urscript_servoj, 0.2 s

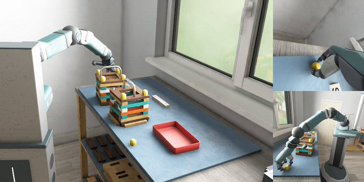R joints 30 72 52 26 -9, 703 -357 30, -15 -2 -99, 92 -38 -13, 14, tips 15 27 125, 16 66 125, 6 45 63. Torso joints 663. Base. Camera -1079 -396 714, 92 -7 -38, -6 -100 3
servoj([0.5199, 1.2509, 0.9110, 0.4551, -0.1537])
rq_move(219)
set_thumb([0.015, 0.027, 0.125])
set_index([0.016, 0.066, 0.125])
set_middle([0.006, 0.045, 0.063])
set_torso([0.663])
set_base([0.000, 0.000, 0.0000])

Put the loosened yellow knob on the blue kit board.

servoj([0.5198, 1.2507, 0.9121, 0.4548, -0.1537])
rq_move(204)
set_thumb([0.015, 0.022, 0.125])
set_index([0.016, 0.071, 0.125])
set_middle([0.006, 0.044, 0.063])
set_base([0.000, 0.000, 0.0003])
